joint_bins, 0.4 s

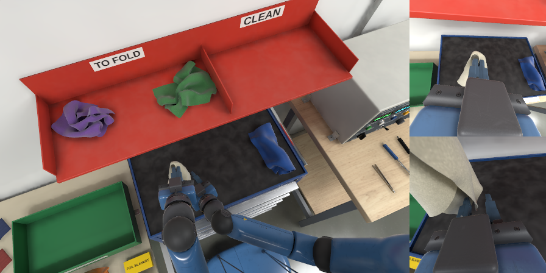R joints -52 4 92 -49 -48 55, 514 133 91, 89 22 -41, 24 -97 0, 34. L joints -3 -6 147 7 -84 -6, 490 166 277, 82 -17 -55, -21 -98 -1, 2. Torso joints 841. Base. Camera 238 157 991, 42 -14 -90, -37 -93 -2

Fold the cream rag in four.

128 128 128 128 128 128 82 128 128 128 128 128 128 8 128 128 128 128
